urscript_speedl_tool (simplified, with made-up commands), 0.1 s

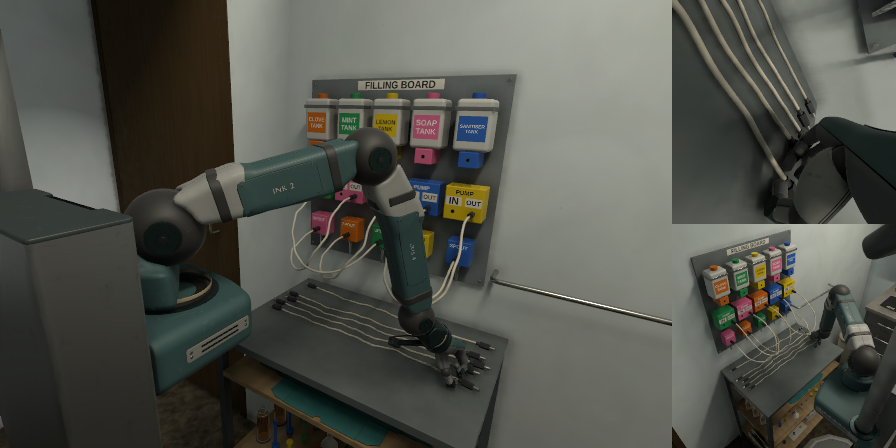R 306 593 724, 30 92 -26, 66 0 75, 5, tips 17 32 107, 18 62 107, 7 43 74. Base. Camera 591, 1 28 96, 100 -3 0

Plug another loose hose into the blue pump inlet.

speedl(in_tool([0.000, 0.000, 0.000, 0.00, 0.00, 0.00]), a=5)
rq_move(245)
set_thumb([-0.003, 0.022, 0.004])
set_index([0.002, -0.019, -0.001])
set_middle([0.000, 0.000, 0.000])
set_base([0.000, 0.000, 0.00])
